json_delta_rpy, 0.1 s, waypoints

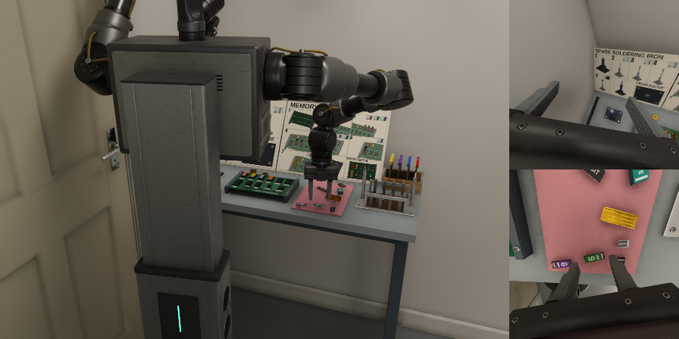R 411 -305 47, 0 0 -100, 11 -99 0, 48. L 552 139 499, 74 31 -60, 5 -91 -41, 110. Base. Camera -1029 -364 749, 90 18 -39, 19 -98 -1

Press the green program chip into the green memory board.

{"right": {"position": {"x": 0.1, "y": 0.0, "z": -6.0}, "rotation": {"roll": -0.1, "pitch": -0.1, "yaw": -0.3}}, "left": {"position": {"x": 0.2, "y": 0.5, "z": 0.2}, "rotation": {"roll": -0.1, "pitch": 0.3, "yaw": 0.1}}, "base": {"forward": -0.3, "left": 0.0, "turn_left": 0.0}}
